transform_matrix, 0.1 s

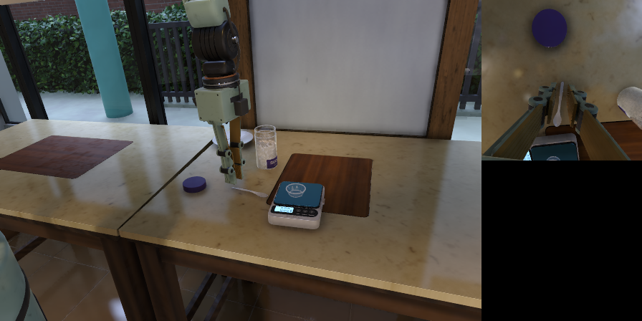R 663 -139 52, -1 -3 -100, 97 -23 0, 21. Camera -73 -473 476, 83 35 -43, 35 -93 -9
matrix: 0.227 0.974 -0.012 0.663 0.973 -0.227 -0.032 -0.139 -0.034 -0.004 -0.999 0.052; gripper: 0.021

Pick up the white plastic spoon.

matrix: 0.218 0.976 -0.006 0.662 0.976 -0.218 -0.008 -0.139 -0.009 -0.004 -1.000 0.032
